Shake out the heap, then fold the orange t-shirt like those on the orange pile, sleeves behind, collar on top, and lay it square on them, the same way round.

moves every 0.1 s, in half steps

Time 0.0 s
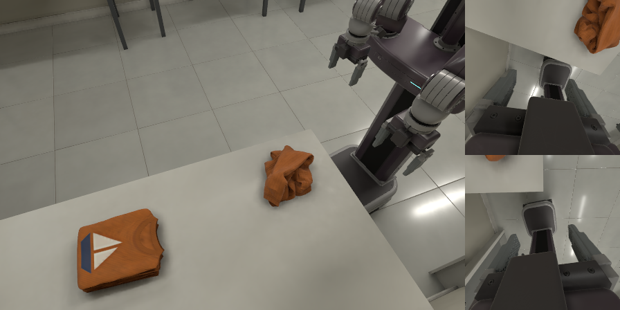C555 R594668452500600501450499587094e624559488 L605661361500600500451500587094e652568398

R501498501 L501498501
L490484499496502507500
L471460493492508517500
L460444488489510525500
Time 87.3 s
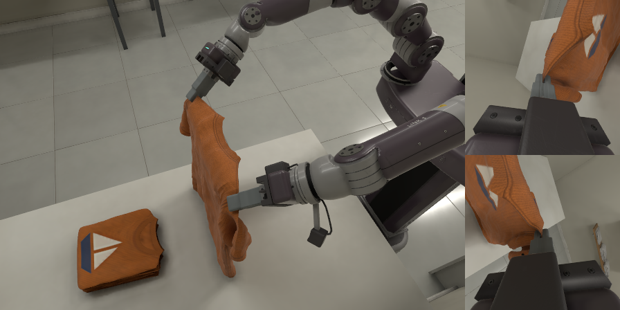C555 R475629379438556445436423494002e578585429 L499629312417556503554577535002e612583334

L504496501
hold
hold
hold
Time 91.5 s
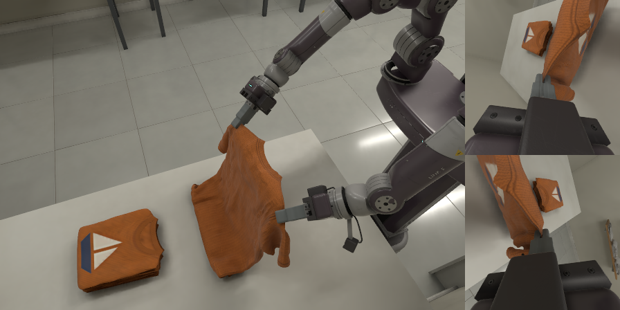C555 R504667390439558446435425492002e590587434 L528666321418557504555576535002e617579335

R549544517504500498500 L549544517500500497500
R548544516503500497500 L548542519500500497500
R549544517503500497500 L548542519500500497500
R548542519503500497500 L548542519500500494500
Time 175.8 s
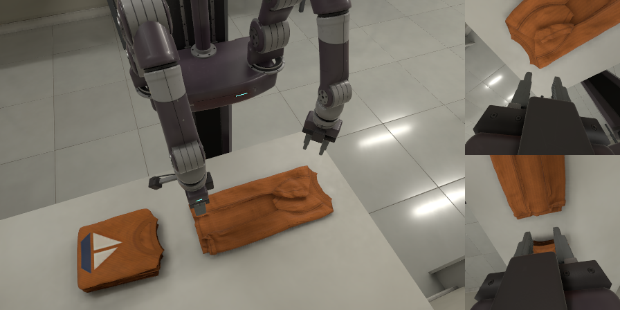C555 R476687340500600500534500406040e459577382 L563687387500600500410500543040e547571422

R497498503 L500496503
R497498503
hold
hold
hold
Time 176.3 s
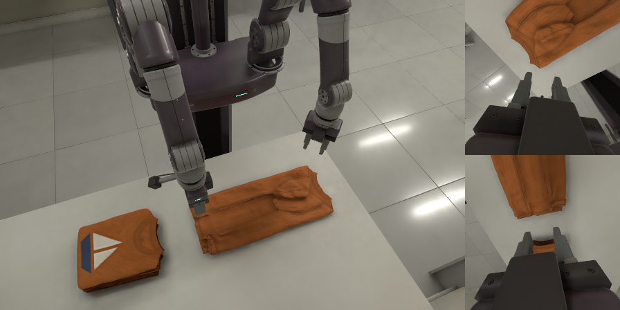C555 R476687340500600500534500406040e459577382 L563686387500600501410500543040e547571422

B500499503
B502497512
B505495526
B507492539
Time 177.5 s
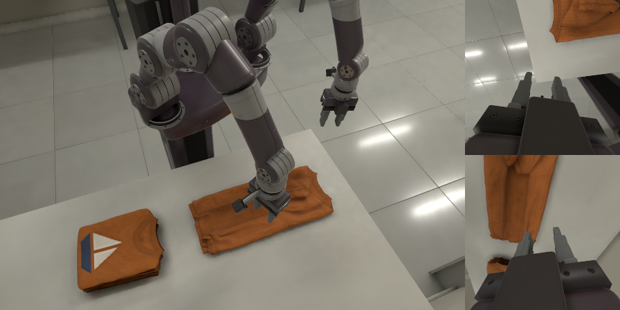C555 R524687334500600500572500431040e488577365 L581686415500600500400500498040e551571438

B510489557
B509491545
B506493534
B503496520
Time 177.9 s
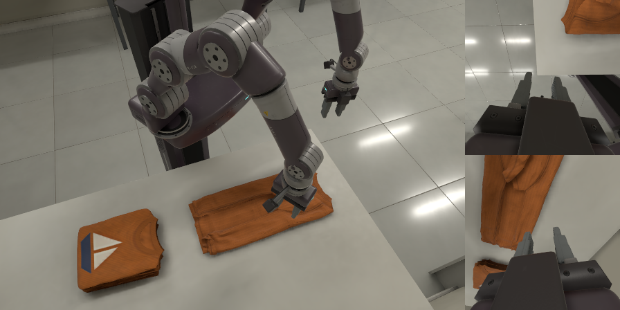C555 R537687336500600500580500440040e499577362 L583686424500600500401500486040e550571444

B501498508
hold
hold
hold
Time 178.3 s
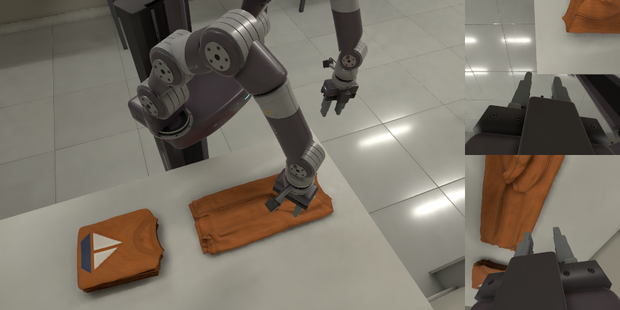C555 R538686337500600500581500441040e500577362 L583686425500600500401500484040e550571445

R501500501500502500500 L499500499
R509506505500514500500 L495506493500498500500
R518510510500528500500 L492510491500496500500
R521514513500534500500 L491514489500494500500
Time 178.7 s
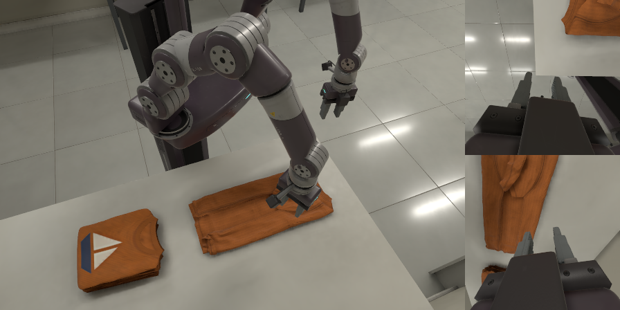C555 R541688338500600500572500430040e501578362 L582688423500600501402500482040e551571443

R521514513500534500500 L491514486
R521514513500534500500 L491512486499496499500
R523512513501536499500 L491512486499494499500
R522512512501536499500 L491514486500494500500
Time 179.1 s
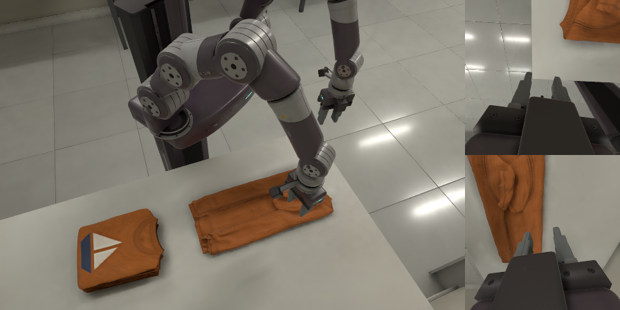C555 R546692341500600501550501414040e505581363 L581692420500600500402500479040e551573440

R521514513499534499500 L491514486500496500500
R521514513499532499500 L489514488500496500500
R522514512501534499500 L489514488500496500500
R522514512501534499500 L491514486499496499500
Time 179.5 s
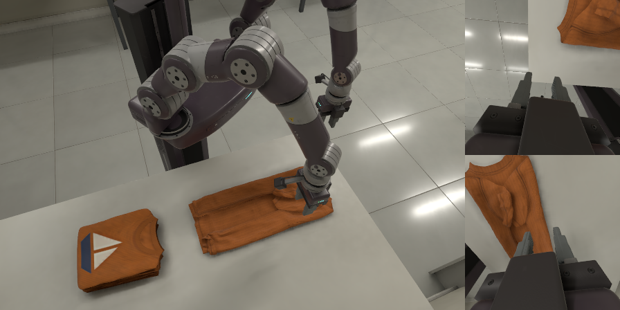C555 R551695343500600500526500404040e509585364 L579695417500600501403500476040e552576437

R521514513500534500500 L491512486497494500500
R521512513500534500500 L491512486499494501500
R522512514500534500500 L491514486500496500500
R522514512500534500500 L489514488500496500500
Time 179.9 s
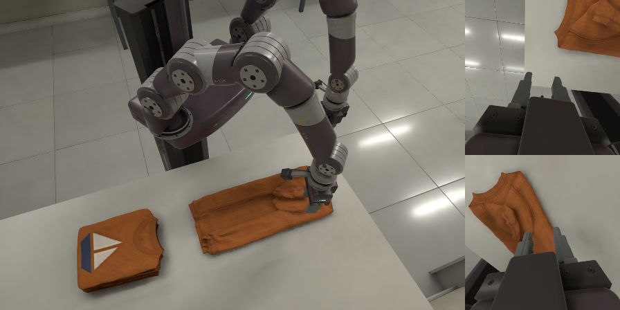C555 R556699346499600500500500400040e513589365 L577698414500600500404500472040e553578434

R522514512501534499500 L489514488500494500500
R521514513501534499500 L491514486
R522512512499534499500 L491514486499496499500
R522512512499534499500 L491512486499494499500
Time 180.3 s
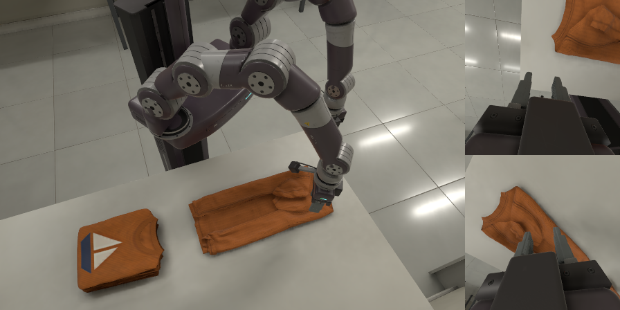C555 R561702348500600500474500403040e517593366 L576702411500600500405500468040e553581431

R522514512501534499500 L491512486
R521514513501534499500 L489514488500496500500
R521514513500534500500 L491514486500494500500
R522512512500534500500 L491512486
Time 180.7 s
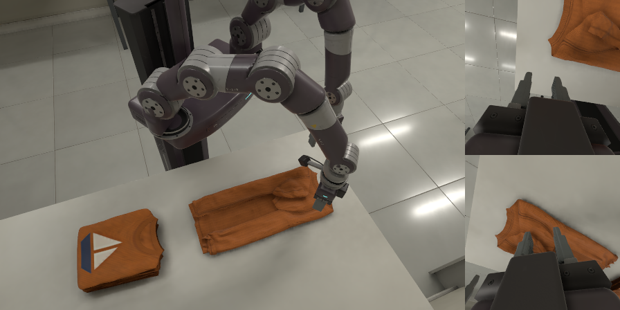C555 R566705351499600500450500414040e520597368 L574705408500600501406500465040e553583428

R521514513500534500500 L491514486500496500500
R521514513501534499500 L491514486500494500500
R522512512500534497500 L491514486497494500500
R522514512499534499500 L491514486497496500500
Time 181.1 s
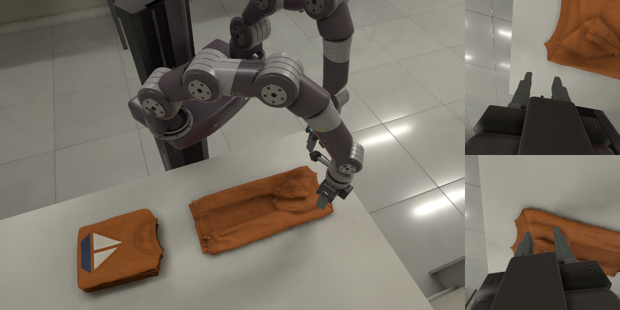C555 R572709353500600500429500430040e523602369 L572709405500600500408500461040e554586425

R521514513500534500500 L489512488500496500500
R522514512501534499500 L489512488500496500500
R522512512501534499500 L491514486500496500503
R521512513500534500500 L491514486500494500500
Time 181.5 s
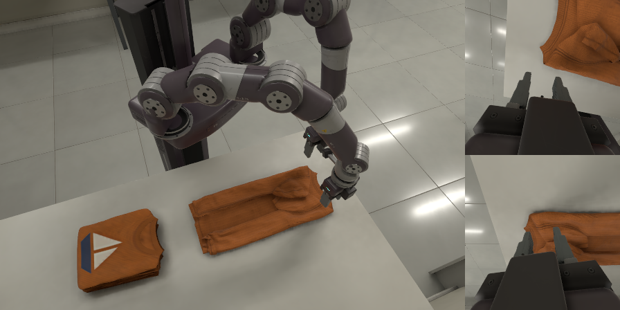C555 R577712356500600500413500451040e526608371 L571712401500600500409500458043e553589422

R522514512500534500500 L491514486500494500500
R522514512500534500500 L491512486499496499500
R519512512500532497500 L491512486499496499500
R510506509500520497500
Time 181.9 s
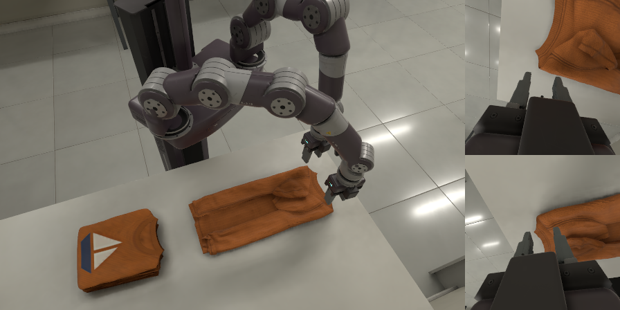C555 R582715358500600500404500473040e529614372 L569715399500600500411500455043e553592419

R502502504500506500500 L496500499
hold
hold
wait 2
R500498500 L500498500
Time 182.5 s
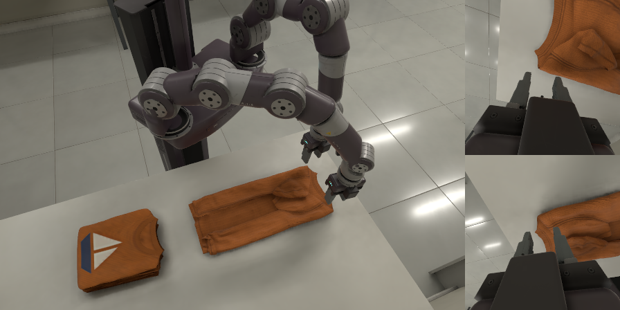C555 R582716359499600500403500474040e529615372 L569715399500600500411500455043e553592418

hold
L500500500
hold
hold
hold
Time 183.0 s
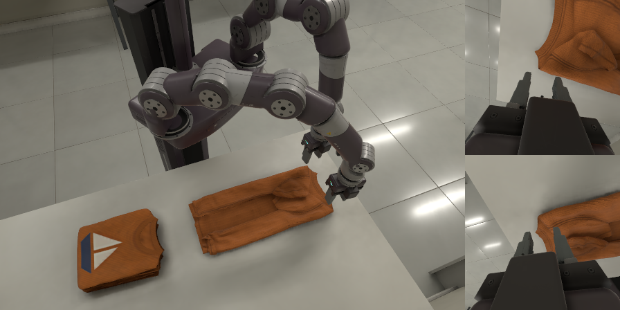C555 R582716358500600500403500474040e529615372 L569715398500600500411500455043e553593418

R497518500500500500503 L497518500
R499540499 L496540502
R499550499 L496550502
R499548499500500497500 L494548500
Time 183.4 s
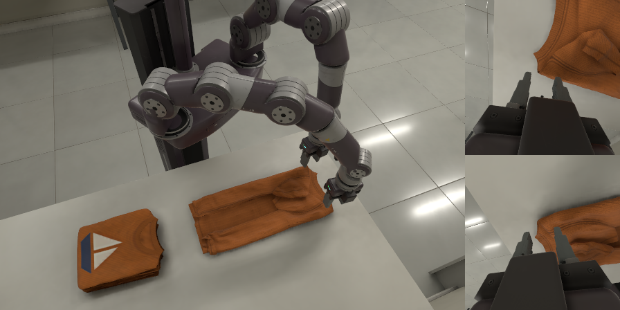C555 R582723358499600500403499474043e530621372 L569723399500600500411500455043e555599416

R497548500 L494548500500498500500
R497542500 L496544502
R497526500 L496526502
hold
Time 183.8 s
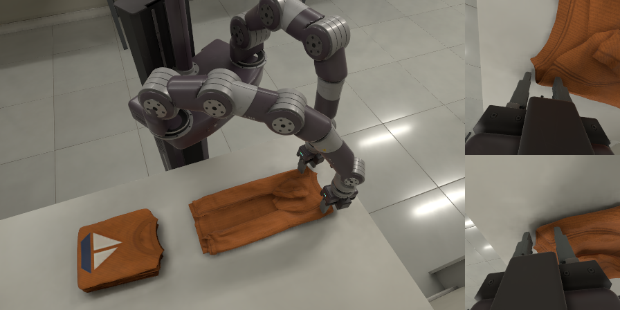C555 R582732358500600500403500474043e531628372 L568732399500600500411500454042e557607413

R499498501 L499498501
hold
hold
R497500500 L499500499
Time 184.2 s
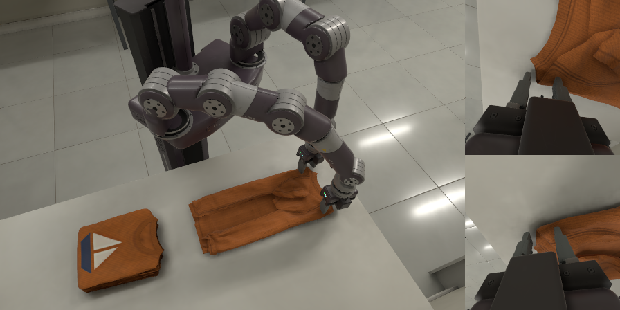C555 R582732358500600500403500474043e531628372 L568732399500600500411500454042e557607413

R497502500 L499502499
R497504500 L497502500
R499504501 L499502501
R499504501 L499502501
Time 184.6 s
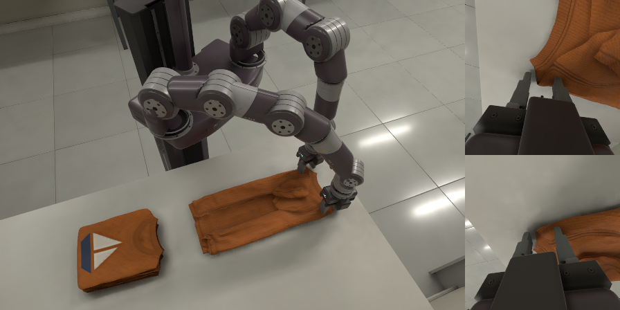C555 R582733358500600500403500474043e531629372 L568733399500600500411500454042e557607413

R499504501 L499502501
R497504500 L497504500
R497502500500500500494 L497504500500500500495
R497502500 L497502500
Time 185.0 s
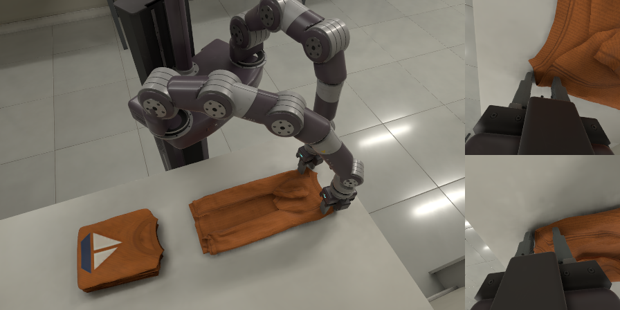C555 R582734358500600500403500474037e531630372 L568733399500600500411500454038e557608413

R497502500500500500490 L497502500500500500494
R496502499500500500490 L496502499
R494504500501500499496 L494502500500500500490
R493504499 L494502500501500499490
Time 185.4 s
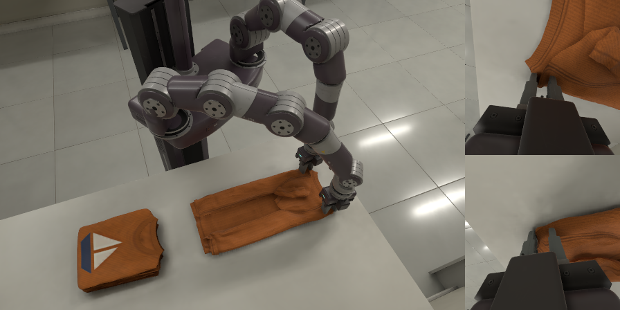C555 R581734358500600500403500474024e531630371 L567733398500600500411500454022e557608412

R493502499500500500492 L494502500501500499495
R493502499 L494502500
R493504499500500500493 L494502500500502500493
L494502500
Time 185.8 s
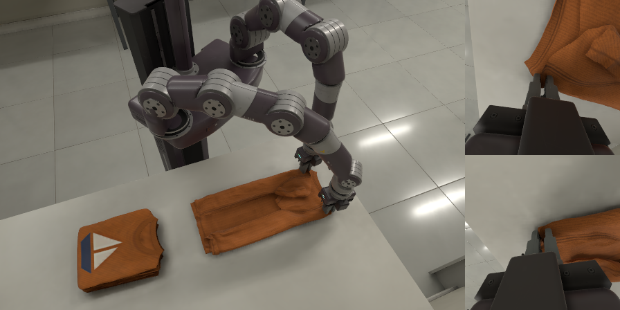C555 R581734358501600500403500474012e531629371 L567733398500600500411500455011e556608412

R492504500500500500494 L494502500500500500494
R489504498500500500494 L492502500501500501494
R489504498 L490502499
R491504498
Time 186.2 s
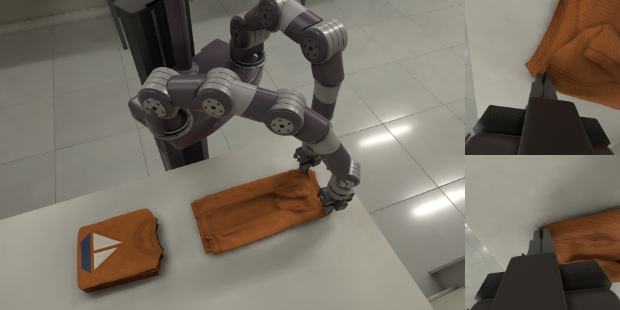C555 R580734357501600500403501474005e531628371 L566733398500600500411500454005e555608411

R493504499
R493502499500500500490 L496502502500500500490
R494504500
hold
hold
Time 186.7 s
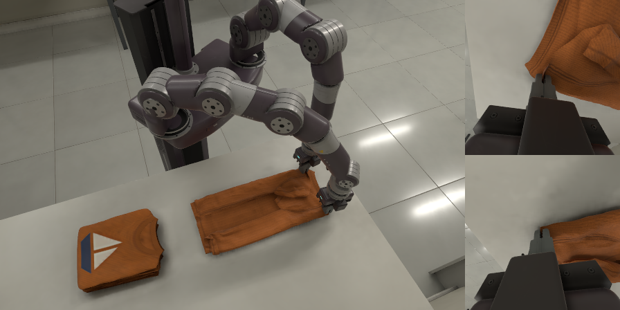C555 R580733357501600500403501474003e531627371 L566733397500600500411500454004e555608411

hold
hold
R489482498500502503500 L492482500
R483460495502502504500 L483460498501500499500
R477450493500498503500 L474452496
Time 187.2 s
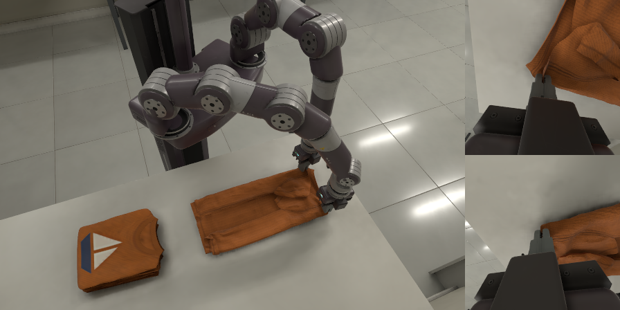C555 R578728356500600500403500474003e530623370 L564728397500600500411500454004e553604412

R470452492 L470454492501502501500
R468456490500498500500 L468458490501504501500
R470456489501496501500 L470458489500504500500
R470458489 L471458490
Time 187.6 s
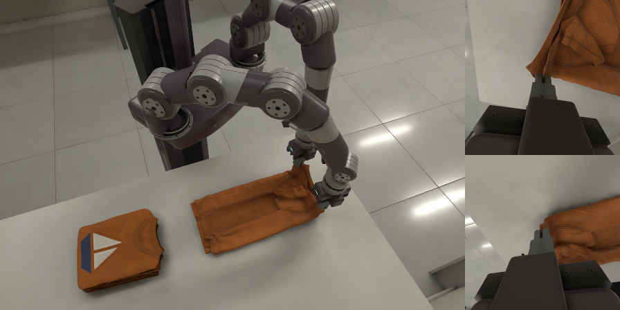C555 R571719354500600501404500472003e526611369 L557719395500600500410500456004e547595412

R471458490499498501500 L470458489500502500500
R470458489 L467460489500504500500
R465460488500498500500 L464462489
R463462488 L464462489501502501500
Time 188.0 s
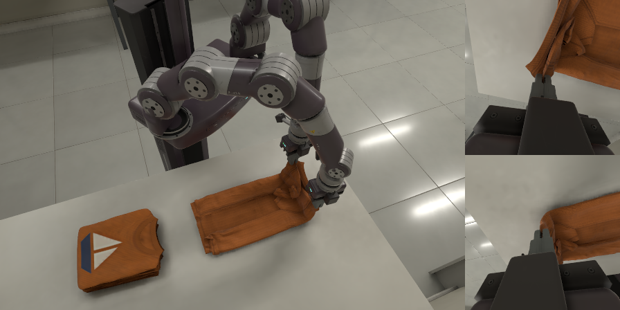C555 R564710352500600500404500471003e522601368 L550710392501600500409501458004e540588414

R464462489 L465462488
R464462489499498501500 L465464488500502500500
R464462489 L463464488499504501500
R464462489 L463462491
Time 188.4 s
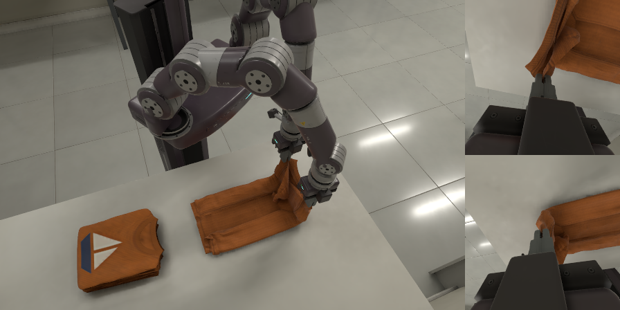C555 R557702349500600500405500470003e516592367 L542702389500600500408500460004e533582416

R464462489 L463462488500502500500
R460464485501498501500 L458466484500504500500
R452466484501496501500 L452468484
R448468483499496501500 L450470484501504501500
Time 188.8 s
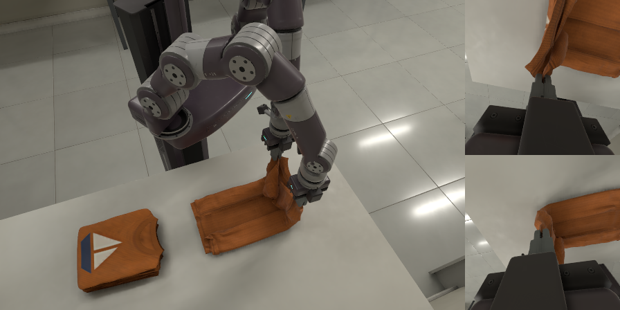C555 R547694345500600501405500468003e509584365 L533695386501600500408501462004e526577418

R448468483499496501500 L448470483501506501500
R451470483 L449468482499506501500
R451472483500498500500 L451472483499504501500
R448486483 L448488483
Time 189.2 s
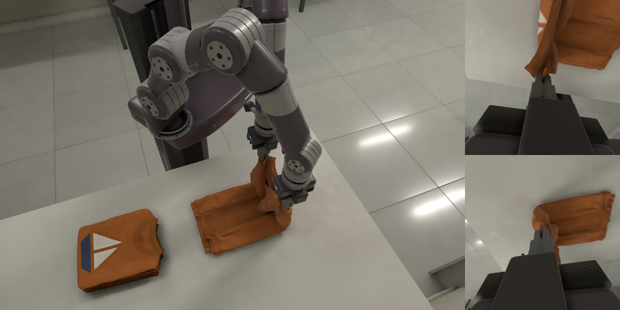C555 R536688341500600500406500466003e500577364 L522689381500600500406500465004e519573420

R445502483 L447504482
R444510482 L447510482
R451508483499500501500 L450510484
R470504492 L468504490
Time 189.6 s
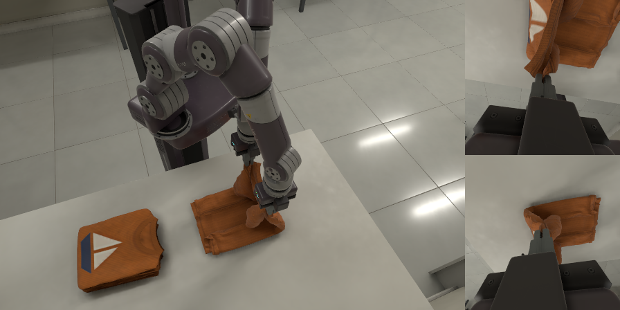C555 R525691337500600501406500466003e495575362 L511691377500600501406501465004e512576417

R490500499
hold
L502500504
hold
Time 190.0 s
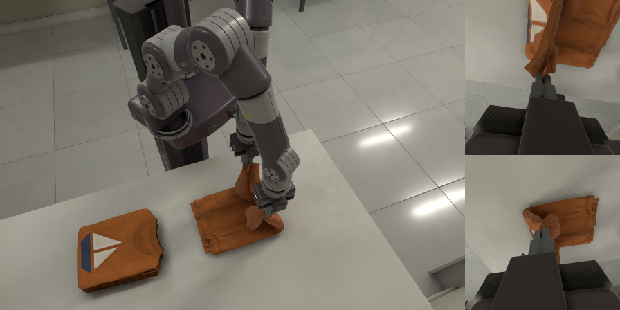C555 R525691337499600500406499466003e494575361 L511691377500600500406500465004e512576417

hold
hold
R502498504
R502498504
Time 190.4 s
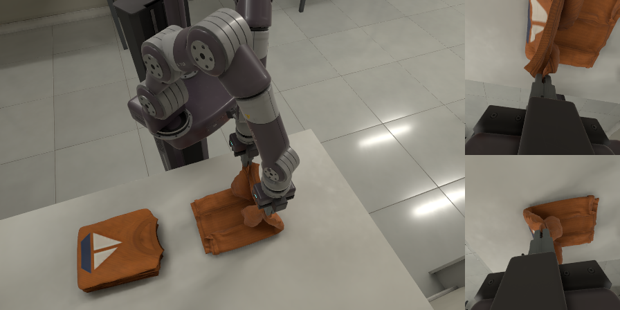C555 R525691337499600500406499466003e495575361 L511691377500600500406500465004e512576417

hold
L499500504
hold
L500498503
hold
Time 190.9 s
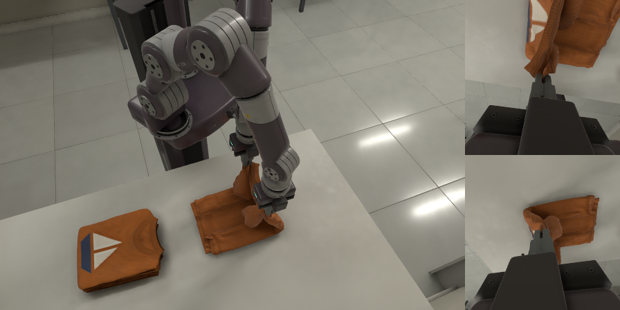C555 R525691337499600500406499466003e495575361 L511691378500600500406500465004e512576417

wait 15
R500498503
R502498504 L502498504 B499499500
R504498504 L504498504 B499498500
R506498505 L506498505 B498497500
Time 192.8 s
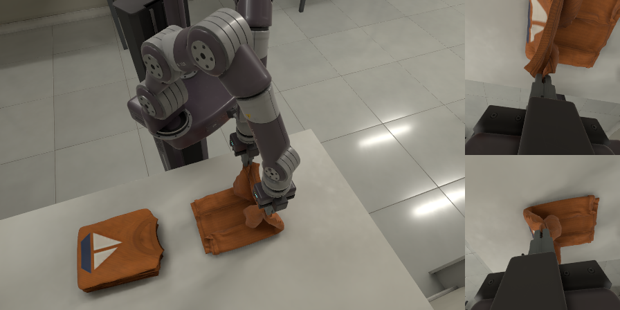C555 R525691338499600500406499466003e494575361 L511691378500600500406500465004e512576417

R509498505 L509500505 B497496500
R510498507 L510500507 B497495500
R512498508 L512498508 B496494500
R515498508 L515498508 B496493500
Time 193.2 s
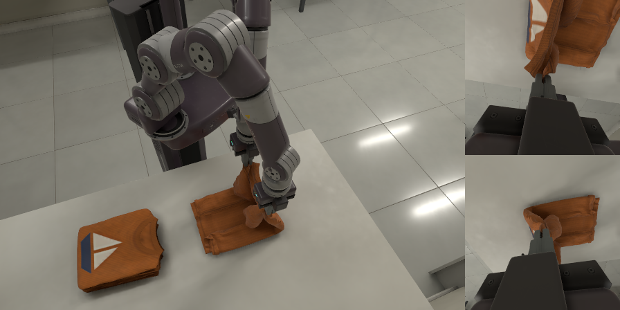C555 R525691338499600500406499466003e493576361 L511691378500600500406500465004e511576416

R515498508 L516498509 B495492501
R517498508 L519498509 B495491501
R519498509 L519498509 B494491500
R520498510 L522498509 B494490500
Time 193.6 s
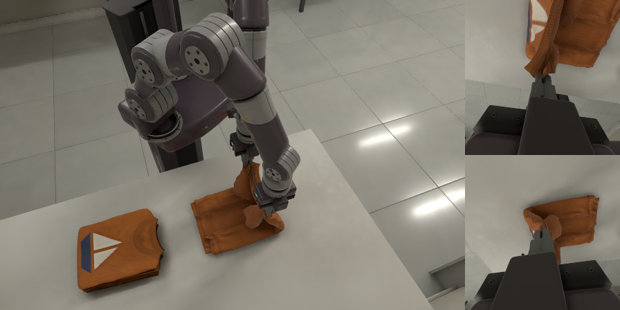C555 R525691338499600500406499466003e491577361 L511691378500600500406500465004e509575416

R523498510 L523498510 B493489500
R525498511 L523498510501502499500 B493489500
R525498511 L525498511 B492489500
R528498511 L526498513 B492488500
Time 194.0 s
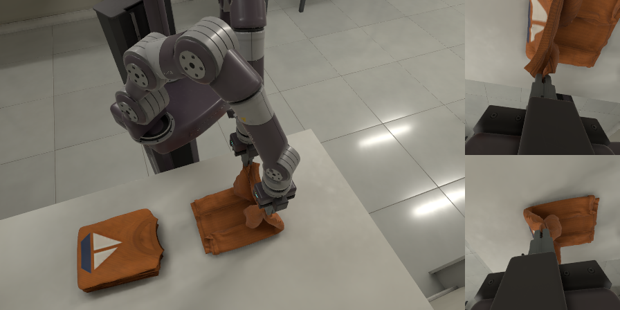C555 R525691338499600500406499466003e489578360 L511691378500600501406500466004e507575415

R528498514 L529500513 B492487500
R528498511 L528500511 B492487500
R529498510 L529498513 B491486500
R529498513 L531498514 B491486501
